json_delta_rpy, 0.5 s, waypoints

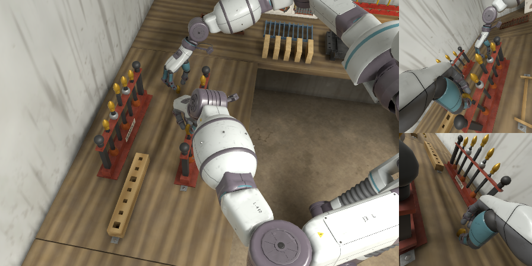R 644 -642 57, -1 0 -100, 94 35 0, 25, tips 21 35 153, 34 80 154, 9 81 154. L 644 -244 229, 1 -2 -100, -50 86 -3, 11, tips 22 -42 153, 34 -73 154, 9 -74 155. Camera 724 554 1172, -9 -63 -77, -99 15 0

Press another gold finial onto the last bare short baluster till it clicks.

{"right": {"position": {"x": 0.8, "y": -0.4, "z": -21.1}, "rotation": {"roll": -0.1, "pitch": -0.1, "yaw": -0.2}, "thumb": {"thumb_x": 0.2, "thumb_y": 0.5, "thumb_z": 0.1}, "index": {"index_x": 0.0, "index_y": 0.3, "index_z": -0.7}, "middle": {"middle_x": 0.0, "middle_y": 0.6, "middle_z": -0.1}}, "left": {"position": {"x": 0.8, "y": -0.6, "z": -10.5}, "grip": 0.00, "thumb": {"thumb_x": -1.0, "thumb_y": -16.0, "thumb_z": -5.0}, "index": {"index_x": -1.3, "index_y": 6.7, "index_z": -2.2}, "middle": {"middle_x": -0.5, "middle_y": 9.1, "middle_z": -4.1}}}
